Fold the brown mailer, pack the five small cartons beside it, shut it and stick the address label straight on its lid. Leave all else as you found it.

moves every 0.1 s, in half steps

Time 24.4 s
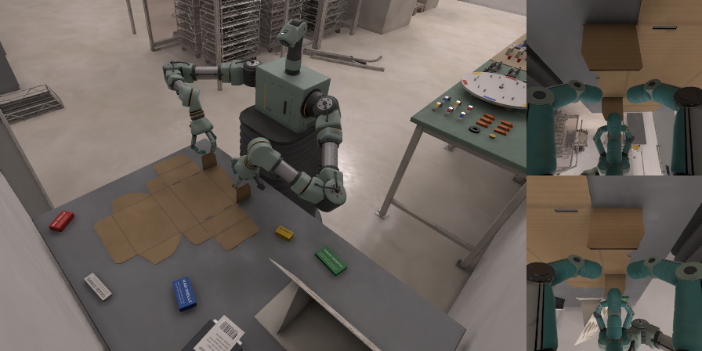C542 R453721528532586461594475522033t500476633i521512633m479512632e406674615 L486721489467586539461525411032t500524633i521488633m479488632e566700448

hold
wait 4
R502498503
hold
hold
hold
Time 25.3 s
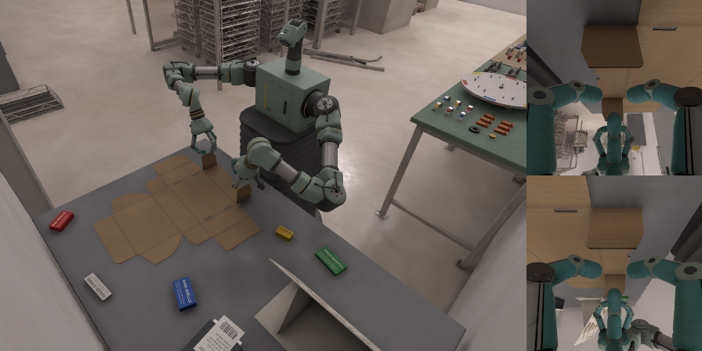C542 R454721528532586461594475522033t500476633i521512633m479512632e406674615 L486721489468587538462525411032t500524633i521488633m479488632e566700448

R470490477506500505500e498476474 L469492476495500496500
R437486452513500510500 L439486448488502491500
R406488438516500515500 L419488418483502488500
R391500441519500516500 L424500402481500484500
R386514458518500517500 L439514391481500484500
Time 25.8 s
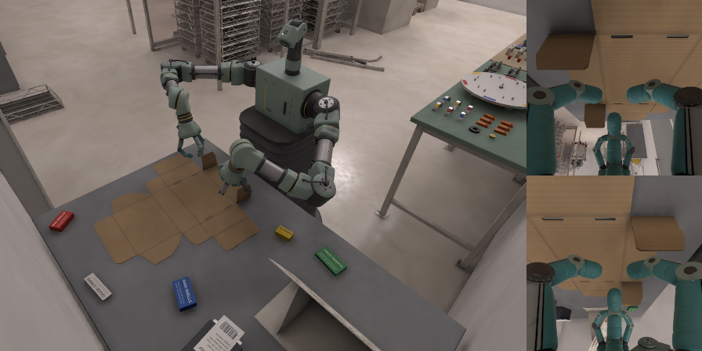C542 R438721519526592470596480520033t500476633i521512633m479512632e406668606 L474721476475592531462520410032t500524633i520488633m479488632e555692447

R384522472518500517500 L453522388481500484500
R383530480518500517500 L461528384479500486500
R381534484518500517500 L465532384479500486500
R380534483518502517500 L465534384479500486500
R381536484518502517500 L465536384479500486500
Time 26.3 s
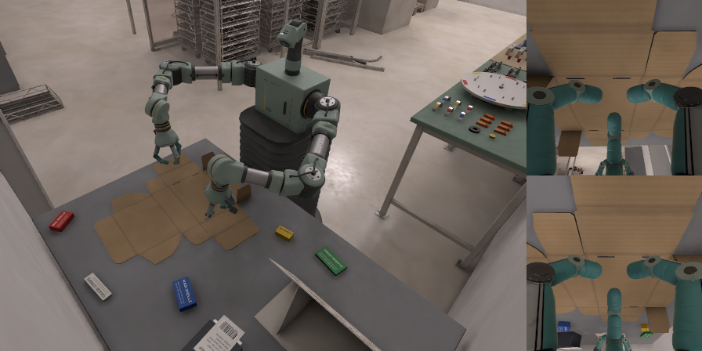C542 R414728515516597482598488518033t500476633i521512633m479512632e407665597 L466727452485597519464513408032t500524633i520488633m479488632e545683447

R385544483516502515500 L466544388483500488500
R394556485514500512500 L465556394484500489500
R405574483509500508500 L468574407
R419586485 L470586423
R447582490 L481584452
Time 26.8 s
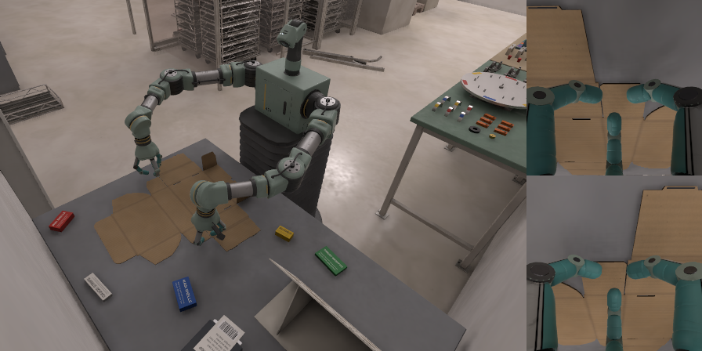C542 R393741511510599490598492517033t500476633i521512633m479512632e410670585 L459741431491599512464508407032t500524633i520488633m479488632e530681453

R473566498 L492568476
R494538502 L501540494
hold
Li501500500
hold
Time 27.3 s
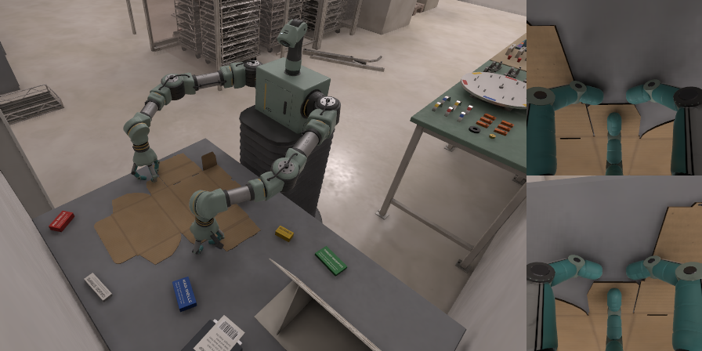C542 R390747511509599489598493517032t500476632i520512632m479512632e411675582 L458747429491599511464507407030t500523632i519489632m479488632e526685456

Rt500500501 Li502499501
Ri500500501 Li503499501
R508506497 L499506508i503499502
R514504489i501500502 L494504515t500501502
R521502482 L488502524i503499502
R524502479t500498502 L485502526
R520500483 L486502525i502498502
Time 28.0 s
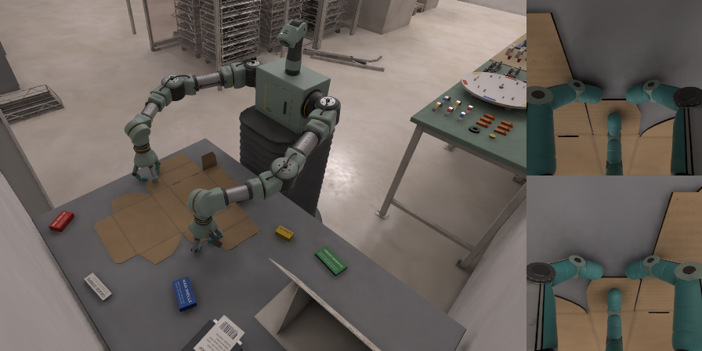C542 R392747509509599489598493517031t500477632i520511632m479512632e411675580 L456747431491599510464506407031t500523632i521489632m479488632e525685457

hold
Ri501502502 Lt500502501i502498502
Lt500501501
Li501498502
hold
R509502496492498493500t500500501i501503502 L497502512509502506500t500499501
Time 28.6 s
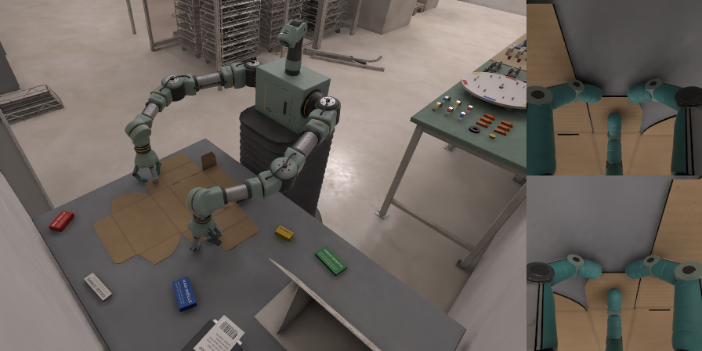C542 R393747508508599489598493516032t500475633i521511633m479512632e412674580 L456746431491599510465506406033t500526633i522488633m479488632e525685457

R509500496481498484500 L498500511519502516500
R508496497471498474500 L497498510526502521500t500498501i500498502
R509494498464498469500t500501501 L497496510524502519500
R509492498460498467500i501503502 L497496512518502514500
R509490498460498467500 L497494512512502509500t500498500
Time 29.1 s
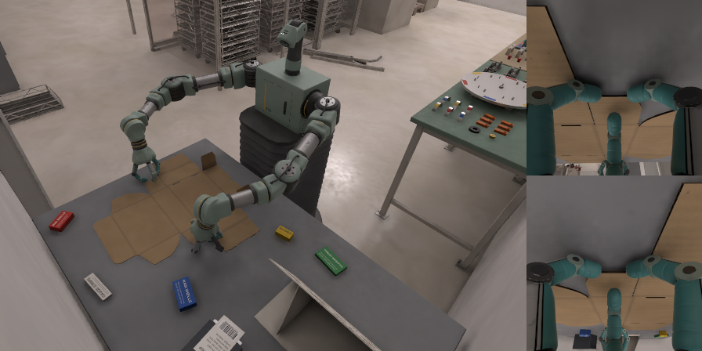C542 R393746508524592470596481519033t500475633i521511633m479512632e409679588 L456746431481596522464514408033t500525634i522488634m479488632e527686455

R509488498467498472500t500502500i500504501 L496492515509502506500
R511486494477498482500 L496486515506502505500t500497499i499499500
R512482493 L495480516508502507500
R516474491 L493472518509502508500
R519466488i499501499 L493468520512502509500t500496498
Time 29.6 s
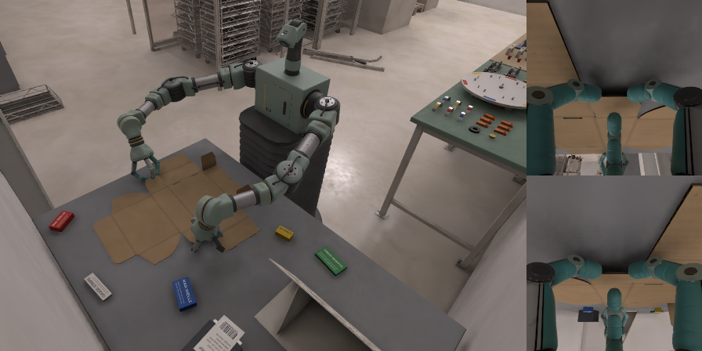C542 R393743508533585459594474522034t500476633i521515634m479512632e408683593 L456743431478594526464517408033t500525634i522488634m479488632e529686455

R521462484t500502500i499498498 L490464523512502509500i498499499
R524458479 L484460529513502510500
R530454473i499497499 L479452536515502514500
R536454468 L474450542518502514500
R541456462t500501502i500499500 L469456548517502512500t500496499i497500500
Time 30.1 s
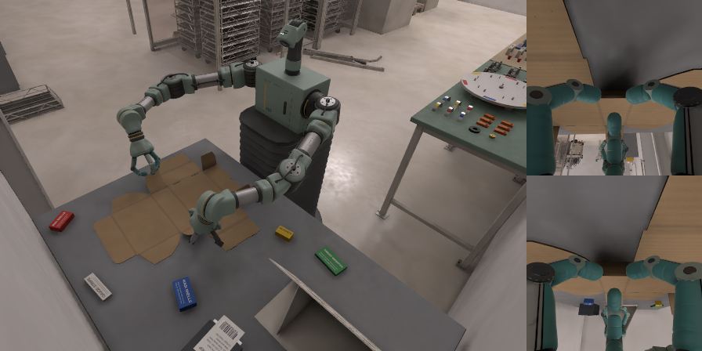C542 R395735505532585458594475522031t500477631i521512632m479512632e408679592 L453735434471590533462521410032t500523632i522488632m479488632e530683454

R544468459t500500503 L464468552513502510500e475506514
R545482456 L462482553t500499500i497499501
R540494463t500498504 L468496547505500504500t500501501i497499502
R529504476t500497505i500501500 L477506532t500503502i499499503
R518508487t500496504 Lt500504503i500499504
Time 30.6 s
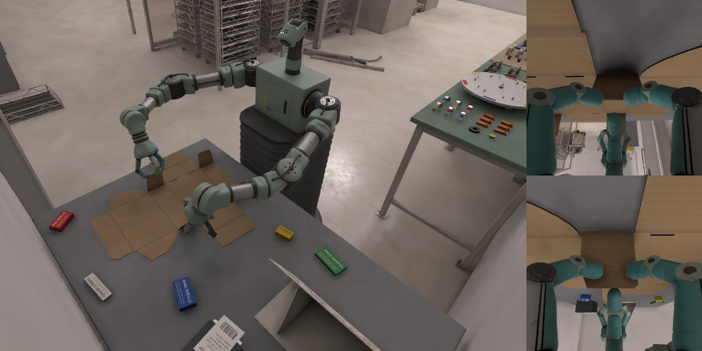C542 R402731497533585459594474523032t500477634i521512632m479512632e409677587 L447730443468587539461525411029t500521631i518488631m479488632e527684455

Rt500498502 Li501499503
Lt500502501i502500502
R505494504t500499500 Li502501500
Rt500500499
Li501501499
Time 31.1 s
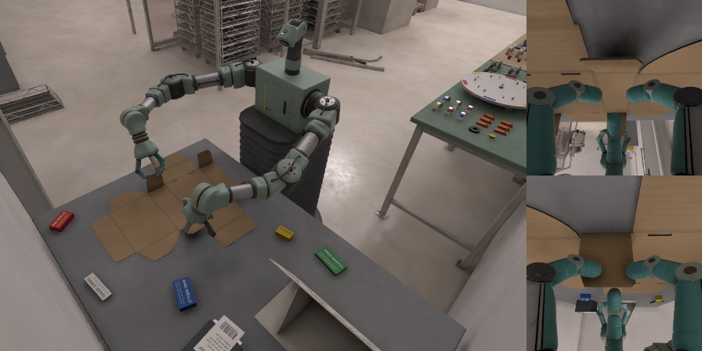C542 R403731497534585459594474523033t500475635i521512632m479512632e409677587 L446730443468586539461525411031t500524633i520488633m479488632e527685455

Rt500501498 L502498503
R503498500 L504498505
hold
L505496504
R504496502
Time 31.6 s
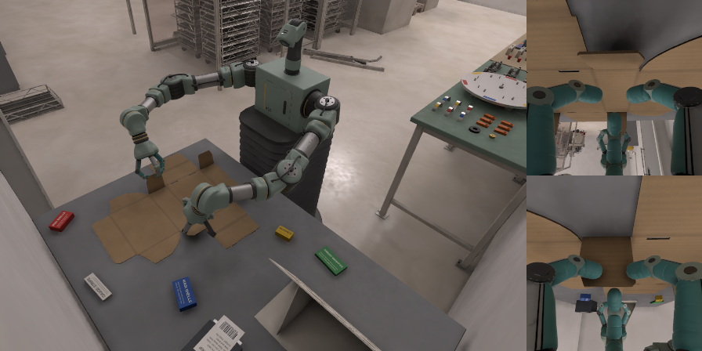C542 R403731497534585459594474523032t500476633i521512632m479512632e409677587 L446731443468586539461525411032t500524633i521488633m479488632e527685455

hold
hold
hold
Ri499500501
hold
hold
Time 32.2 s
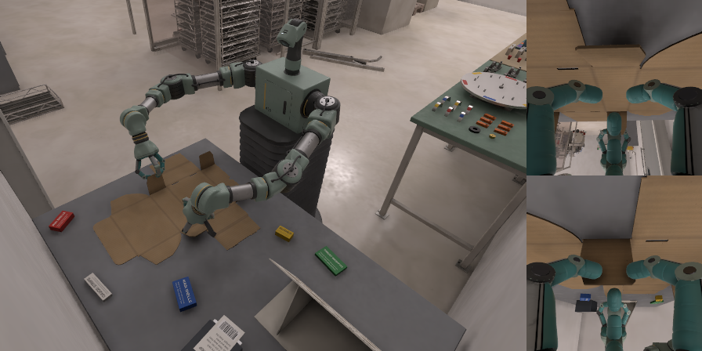C542 R403731497534585459594474523032t500476633i521512633m479512632e409677587 L446730443468586539461525411032t500524633i521488633m479488632e528685455

R504498489492498493500 L493500518509498508500
R509498476486494488500 L482502533519494516500
R521502462482494483500i500500499 L470504547522494519500
R534502455484496485500 L463504550520496517500
R542512453 L460510553
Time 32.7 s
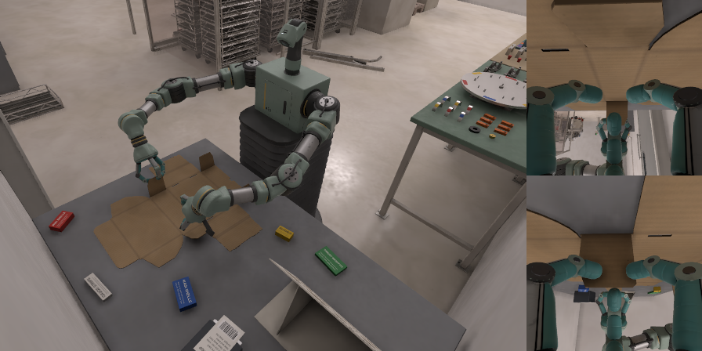C542 R405731491541579454591469527032t500476633i521512633m479512632e411680583 L442731449460579546461531413032t500524633i521488633m479488632e528690456

R545520454 L461520552
R545534456 L463532550
R542542459 L466542545
R535548466 L473550538
R528552474m501499500 L480550530
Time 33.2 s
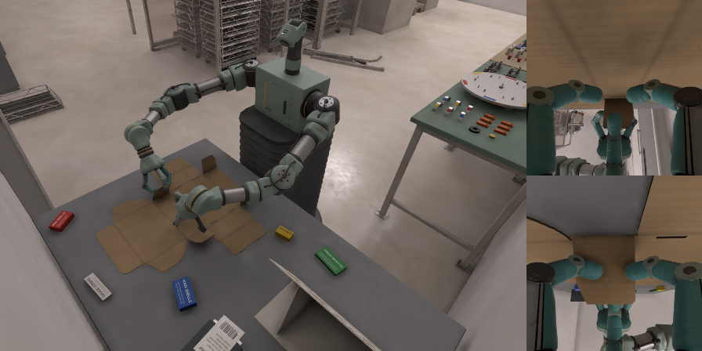C542 R412736483543577452590468528033t500476632i520511631m478513633e415685576 L434737458458577548460532414032t500524633i521488633m479488632e523695461

R518540484i501501502 L489538518
R511522492m502498499 L496518511
Rm501499500
R502492503 L505494504
R494466515501500502500i500501501 L514468492499500498500
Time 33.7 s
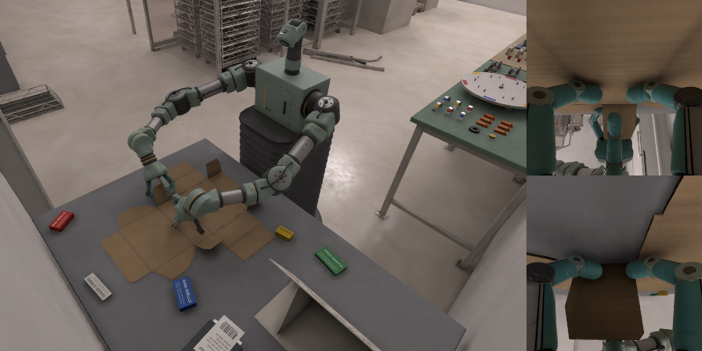C542 R415743480543577452590467528032t500476633i521512633m480511633e416688574 L432743461458577548460532414032t500524633i521488633m479488632e521698463

R484438525504500505500i500501500m500501500 L523440480495500496500
R475416534509500508500 L530416470491500492500
R472410539512500513500 L533408468486500488500
R470408540516500515500 L535406466484500485500
R472414539519500516500 L535412466481500484500
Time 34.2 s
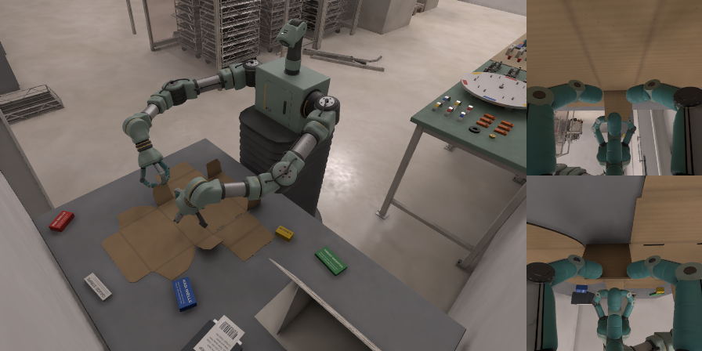C542 R411730485539581456592471527032t500476633i521513633m480512633e413677578 L436731456461581544462529412032t500524633i521488633m479488632e524688458

R479438528515500514500i500499500 L526436475486500488500
R490464517
hold
L502496503499500498500
hold
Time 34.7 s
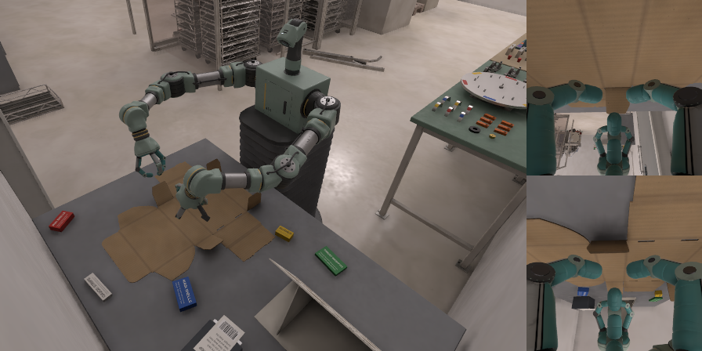C542 R407721489533587462594475525032t500476633i521512633m480512633e412670579 L440721451467586538464525410032t500524633i521488633m479488632e525681456

hold
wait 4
R502496503
hold
hold
R493530500490494490500 L531504474
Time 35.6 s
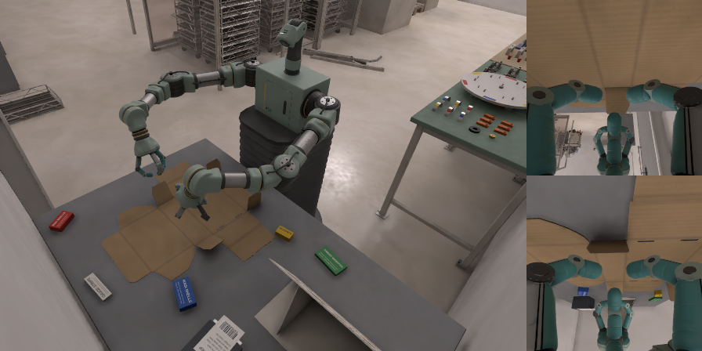C542 R407721490533587462594475525032t500476633i521512633m480512633e412670579 L440721451467587537464525410032t500524633i521488633m479488632e525681456

R485558496482490483500 L559512446500498500500e531508482
R485562496482490483500 L583520421e549512476
L590522413500496500500
R502508499495498496500 L591522412
R504498502 L591522415500496500500
